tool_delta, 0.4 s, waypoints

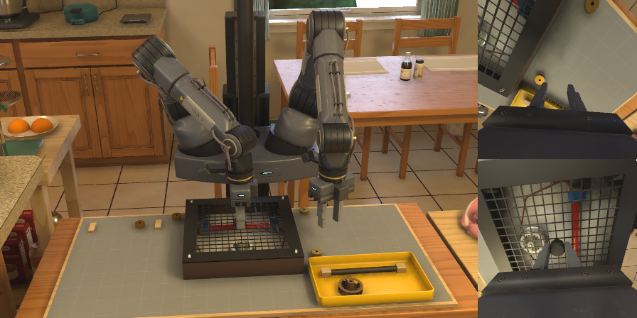R -10 761 1202, 0 100 0, -5 0 100, 29. L 215 744 1173, 0 100 0, 84 0 55, 40. Base. Camera 1592, -1 44 90, 100 2 0

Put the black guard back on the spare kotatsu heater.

R500500503500500500515 L500500500
